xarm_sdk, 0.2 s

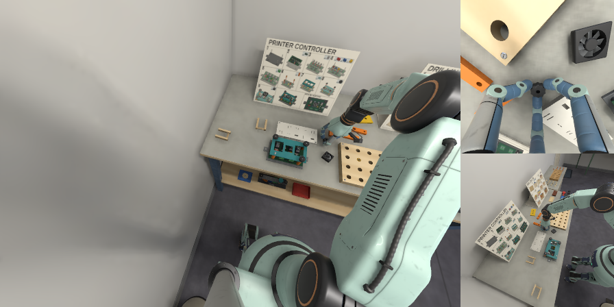R 562 -123 15, 1 0 -100, -28 96 0, 22, tips 0 -18 147, 18 10 146, -16 10 147. Base. Camera 32 228 669, 44 13 -89, 28 -96 0
arm.set_servo_cartesian([561.5, -123.0, 14.8, -180.0, 0.6, -163.6])
arm.set_gripper_position(133)
arm.move_thumb(0.0, -18.0, 146.7)
arm.move_index(17.9, 10.0, 146.4)
arm.move_middle(-16.2, 9.5, 146.7)
base.move(0.0, 0.0, 0.0)

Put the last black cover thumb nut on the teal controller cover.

arm.set_servo_cartesian([560.8, -123.2, 12.0, -180.0, 0.3, -163.7])
arm.set_gripper_position(34)
arm.move_thumb(0.0, -9.0, 142.7)
arm.move_index(7.4, 4.6, 141.7)
arm.move_middle(-5.9, 3.1, 141.1)
